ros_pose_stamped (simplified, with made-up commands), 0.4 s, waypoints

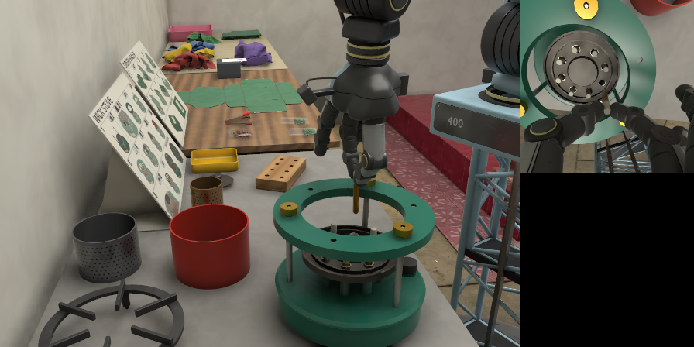R 459 -8 227, -5 -10 -99, -31 -94 11, 3, tips 0 -15 175, 30 95 176, 0 12 177, -30 103 174. Base. Camera 967 553 540, -46 -79 -39, -86 51 -3
pose: {position: {x: 0.4590, y: -0.0084, z: 0.2272}, orientation: {x: 0.986, y: -0.160, z: -0.018, w: 0.053}}
gripper: {position: 0.0033}
thumb: {thumb_x: 0.0000, thumb_y: -0.0148, thumb_z: 0.1750}
index: {index_x: 0.0303, index_y: 0.0947, index_z: 0.1759}
middle: {middle_x: 0.0000, middle_y: 0.0118, middle_z: 0.1768}
ring: {ring_x: -0.0303, ring_y: 0.1027, ring_z: 0.1736}
base: {forward: 0.0000, left: 0.0000, turn_left: 0.000}

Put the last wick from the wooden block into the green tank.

pose: {position: {x: 0.4592, y: -0.0077, z: 0.2089}, orientation: {x: 0.986, y: -0.159, z: -0.014, w: 0.054}}
gripper: {position: 0.0000}
thumb: {thumb_x: 0.0000, thumb_y: -0.0027, thumb_z: 0.1700}
index: {index_x: 0.0303, index_y: 0.0943, index_z: 0.1761}
middle: {middle_x: 0.0000, middle_y: -0.0073, middle_z: 0.1678}
ring: {ring_x: -0.0303, ring_y: 0.1078, ring_z: 0.1697}
